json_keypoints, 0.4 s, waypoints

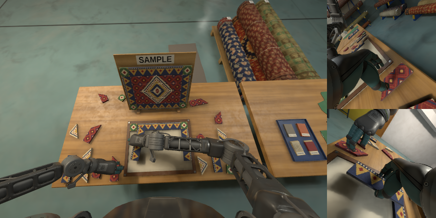R 265 159 859, 3 11 -99, 15 98 12, 45, tips 15 17 124, 24 76 125, 6 76 125, -10 42 56. L 131 283 858, 0 1 -100, 15 99 1, 56, tips 15 -11 124, 24 -82 125, 6 -82 125, -10 -40 66. Base. Head 0 69. Camera 216 0 1568, 36 0 -93, 0 -100 0
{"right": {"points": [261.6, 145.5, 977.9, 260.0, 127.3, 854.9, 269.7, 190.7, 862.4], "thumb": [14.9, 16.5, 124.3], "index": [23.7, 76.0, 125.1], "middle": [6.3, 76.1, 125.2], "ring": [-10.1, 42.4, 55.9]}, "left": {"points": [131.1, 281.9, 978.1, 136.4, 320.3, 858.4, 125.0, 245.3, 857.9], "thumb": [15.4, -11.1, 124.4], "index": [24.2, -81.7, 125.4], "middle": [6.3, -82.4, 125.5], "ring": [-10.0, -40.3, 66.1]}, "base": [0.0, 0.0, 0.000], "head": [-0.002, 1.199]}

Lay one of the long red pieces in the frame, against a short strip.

{"right": {"points": [247.7, 184.1, 966.7, 248.6, 175.3, 844.4, 247.1, 224.6, 851.0], "thumb": [15.8, 32.1, 121.5], "index": [23.5, 68.1, 123.6], "middle": [6.5, 68.2, 123.3], "ring": [-10.0, 42.4, 55.8]}, "left": {"points": [111.4, 297.6, 961.8, 108.9, 335.7, 841.9, 112.8, 259.8, 841.8], "index": [24.2, -81.8, 125.4], "middle": [6.4, -81.9, 125.6], "ring": [-10.0, -40.3, 66.2]}}
